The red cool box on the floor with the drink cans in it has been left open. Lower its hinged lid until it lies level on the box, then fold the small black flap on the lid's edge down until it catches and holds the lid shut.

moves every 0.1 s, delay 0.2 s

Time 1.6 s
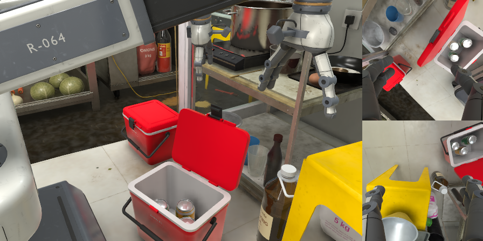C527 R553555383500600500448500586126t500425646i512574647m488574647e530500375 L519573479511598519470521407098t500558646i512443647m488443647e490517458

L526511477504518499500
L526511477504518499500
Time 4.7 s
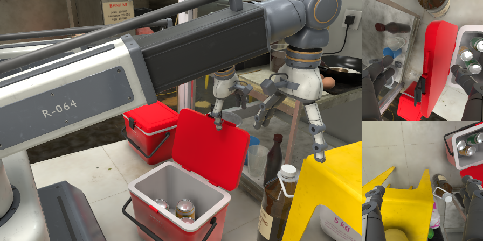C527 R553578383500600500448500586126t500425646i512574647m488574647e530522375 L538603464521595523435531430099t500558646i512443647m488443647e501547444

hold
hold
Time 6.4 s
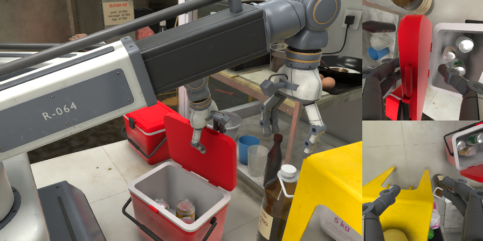C527 R553578383500600500448500586068t500455646i512541647m488541647e530522375 L519617444524593526436536432051t500534645i512466646m488466646e479559425

R498502505503499501500t500503500i500498500m500498500 L476518475503500497500t500505500
R497507511506498502500t500503500i500502500m500502500 L478525477503500497500
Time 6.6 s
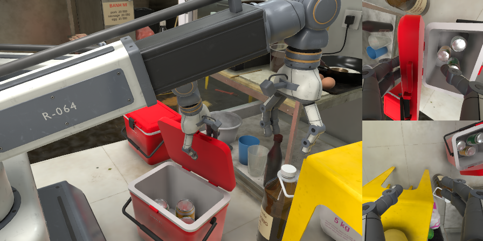C527 R553578383500600500448500586065t500456646i512538647m488538647e530522375 L514619438526592528437538432069t500543645i512457646m488457646e473561419

R496513517509497504500 L480530478503500497500
R495518523511496505500 L481532480502500498500
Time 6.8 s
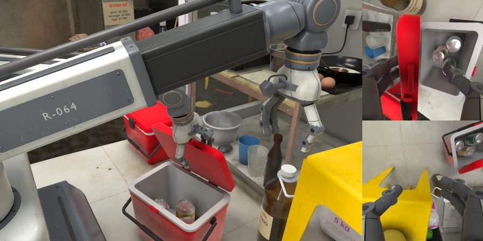C527 R553579384499600502448497585064t500457646i512538647m488538647e530522375 L510622434527592530438540433071t500544645i512456646m488456646e470563417

R494524530514495507500 L482533482502500498500
R492528535516495507500 L483534483
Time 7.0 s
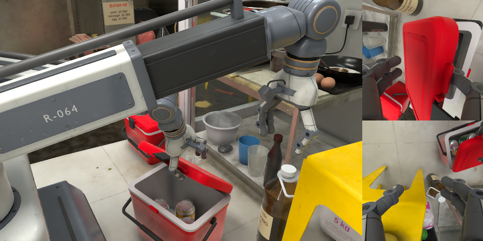C527 R552583389494599511446488583063t500459646i512539647m488539647e531527375 L505630429530590532439543434072t500545645i512456646m488456646e463571410

R491532538517495507500 L485532484502500499500
R490533540516495507500 L486529486502500499500
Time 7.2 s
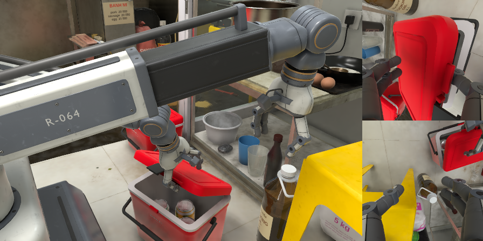C527 R550589397488597521444476579063t500459646i512540647m488540647e533533376 L502638426531589533439545435072t500545645i512456646m488456646e459577407

R490534540515495507500 L489525489501500499500
R490534540514496506500 L491521492
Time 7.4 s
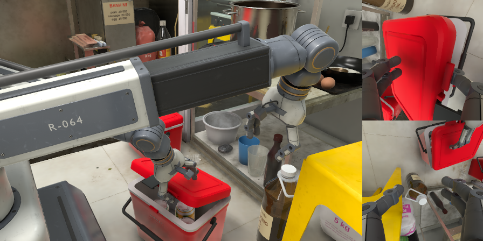C527 R548594403484594529443467575063t500459646i512540647m488540647e534536377 L500642423531589534439546435072t500545645i512456646m488456646e458580406

R491535539512496505500 L494517493
R491535538510497505500 L495514495t500499500
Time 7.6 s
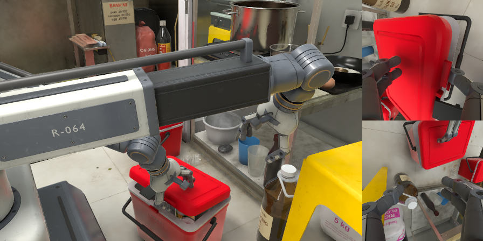C527 R546601411478590538442457569063t500459646i512540647m488540647e535544379 L498648421532588535440547435072t500545645i512456646m488456646e455585403

R491536536509498504500 L495510495
R490536535508498503500 L494506494
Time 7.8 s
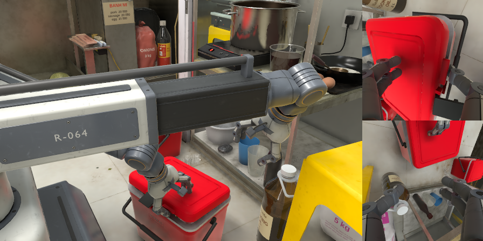C527 R544609419474586544442450564063t500459646i512540647m488540647e536553383 L497651420532588534440547435072t500546645i512456646m488456646e455588402

R490536534506498502500 L492501492
R490537534504499501500 L491496492499500502500
